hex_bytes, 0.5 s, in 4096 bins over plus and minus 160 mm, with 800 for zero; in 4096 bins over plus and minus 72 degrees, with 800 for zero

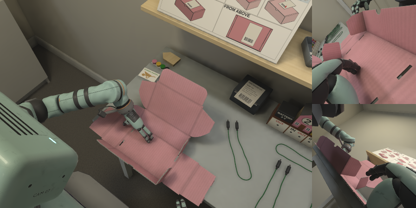R 83 841 126, -11 64 76, -14 -77 62, 81, tips 13 -16 100, 18 95 101, 3 95 102. L -73 847 426, 0 100 -3, -81 2 59, 81, tips 13 22 97, 18 -100 97, 3 -101 98. Base. Camera 1653, 0 83 55, 100 0 0

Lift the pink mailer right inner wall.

86D5BCA687846D093200080080080080080080080080080080080B80380080080000080080080080080080080280080E800800800
